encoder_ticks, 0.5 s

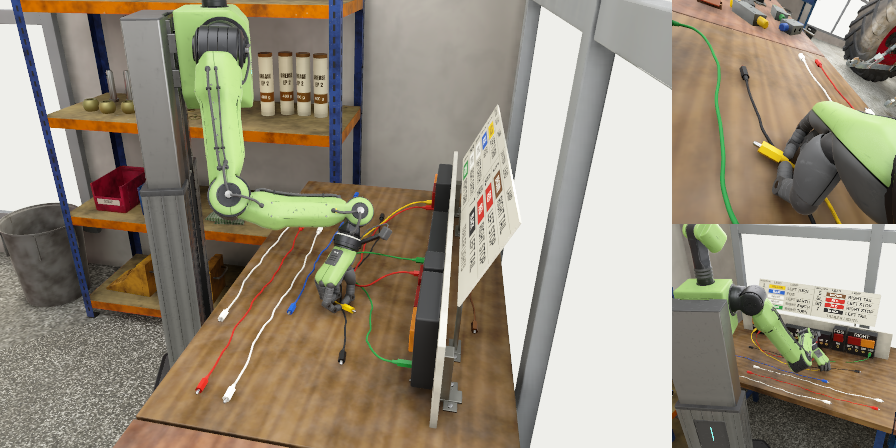R joints -3 32 90 -109 140, 316 -469 -6, 12 -14 -98, -77 -64 0, 0, tips 18 37 105, 19 57 106, 6 44 65, -10 42 58. Torso joints 773. Base. Camera 201 -1469 697, 9 89 -44, 99 -10 0
2009,2408,3072,812,3636,0,18,37,105,19,57,106,6,44,65,-10,42,58,773,0,0,2048

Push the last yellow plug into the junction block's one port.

2010,2408,3069,814,3636,10,17,29,108,17,65,108,6,43,73,-10,41,65,773,0,0,2048
